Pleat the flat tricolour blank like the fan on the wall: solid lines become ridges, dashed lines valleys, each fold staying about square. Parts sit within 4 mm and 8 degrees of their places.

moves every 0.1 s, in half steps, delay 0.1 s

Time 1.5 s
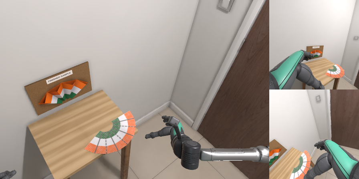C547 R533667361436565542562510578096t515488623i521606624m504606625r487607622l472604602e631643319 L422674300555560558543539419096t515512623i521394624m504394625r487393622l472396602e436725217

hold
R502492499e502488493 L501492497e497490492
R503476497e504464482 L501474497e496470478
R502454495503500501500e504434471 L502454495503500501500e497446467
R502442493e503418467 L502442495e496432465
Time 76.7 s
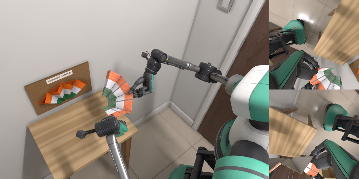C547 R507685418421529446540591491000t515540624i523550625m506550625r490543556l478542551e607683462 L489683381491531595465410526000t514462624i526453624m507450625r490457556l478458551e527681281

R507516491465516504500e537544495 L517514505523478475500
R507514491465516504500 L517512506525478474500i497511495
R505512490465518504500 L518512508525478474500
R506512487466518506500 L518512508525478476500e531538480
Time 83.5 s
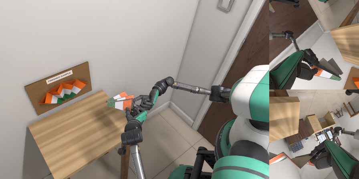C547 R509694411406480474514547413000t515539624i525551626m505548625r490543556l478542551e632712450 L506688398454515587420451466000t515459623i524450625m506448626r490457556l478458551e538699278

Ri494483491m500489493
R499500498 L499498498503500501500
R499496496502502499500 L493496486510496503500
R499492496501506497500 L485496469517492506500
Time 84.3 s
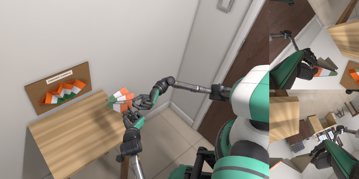C547 R509692410405482475513550414000t515540624i526550625m504550625r490543556l478542551e632710452 L502687391450503587424450458000t516460623i524448625m506451624r490457556l478458551e543701271

R499502522531486504500i495483492m500486492 L475504473494510525500
R499500515527488503500t502531484i498478489 L479504478496508523500
R499498509518492502500 L489502487498504513500t503470485i493511495m498521484
Ri496481490m497485491
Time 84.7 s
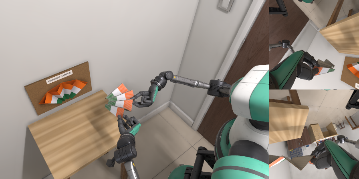C547 R509693414408486464519567428000t515540624i522551625m507550626r490543556l478542551e629705456 L497687386455497589431437463000t518461624i528450625m506452623r490457556l478458551e544699268

R501500502502500499500
Ri496483491 L500498500500500500500t503470485i495514494m498519485
Rt501532483i495484492
hold
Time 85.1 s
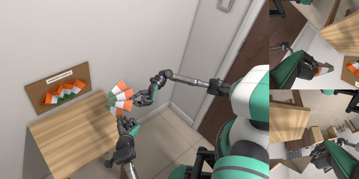C547 R509693415409487462520569430000t515540624i524550625m507550626r490543556l478542551e628705456 L497687385456496590433436464000t518461623i526448625m506453623r490457556l478458551e544699267

hold
hold
Lt501474488i493511494m498516488
L502500499t500488496i497504498m499507495
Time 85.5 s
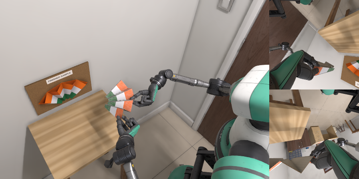C547 R509693415408487462520569430000t515540624i523550625m507550626r490543556l478542551e628705456 L497687385456496590433436464000t518461624i528450625m506453623r490457556l478458551e544699267

Lt500501500i501500500m500499500
Li501499500
Lt500502500i501499500m501499500
Lt500501500i501498500m500498500
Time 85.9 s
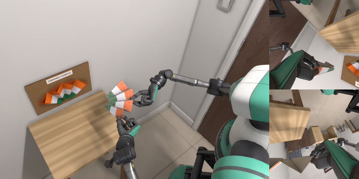C547 R509693415408487462520569430000t515540624i523550625m507550626r490543556l478542551e628705456 L497687385456496590433436464000t518464624i528448625m506451624r490457556l478458551e544699267

Lt500504500i501495500m500495500
Lt498510500i500487501m500486501r500501502l500500503
Rm497484490 Lt498514500i498484500m501482501r500502506l500501504
Li497487500m500485501r500502504l501502506
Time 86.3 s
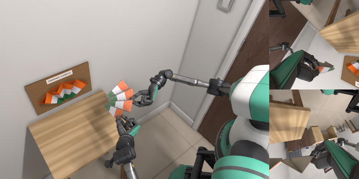C547 R509693415408487462520569430000t515540624i523550625m507550626r490543556l478542551e628705456 L497687385456496590433436464010t518468624i528442626m506445624r490457556l478458552e544699267

Lt499505500r500502506l500501503
Lt499500500i498497500r500501505
Li498499500m500499500l500500502
Lr500500502
